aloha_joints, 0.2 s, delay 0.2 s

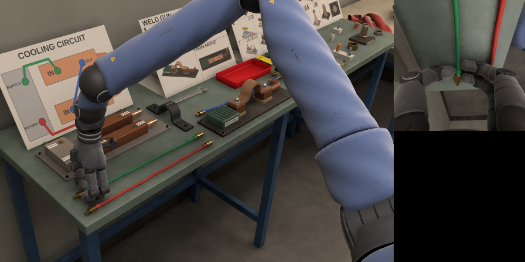R joints -37 130 12 103 -43 25 -3, 729 -555 4, 9 11 -99, -71 70 1, 11, tips 0 -20 159, 15 13 160, -15 15 161. Torso joints 583. Base. Camera 362 337 856, 7 -83 -56, -99 -11 5
[-0.642, 2.274, 0.205, 1.798, -0.757, 0.430, -0.051, 0.07, 0.000, -0.020, 0.159, 0.015, 0.013, 0.160, -0.015, 0.015, 0.161, 0.583, 0.000, 0.000, 0.000]

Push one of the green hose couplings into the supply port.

[-0.642, 2.274, 0.205, 1.799, -0.757, 0.429, -0.051, 0.04, 0.000, -0.016, 0.157, 0.015, 0.009, 0.159, -0.015, 0.011, 0.158, 0.583, 0.000, 0.000, 0.000]
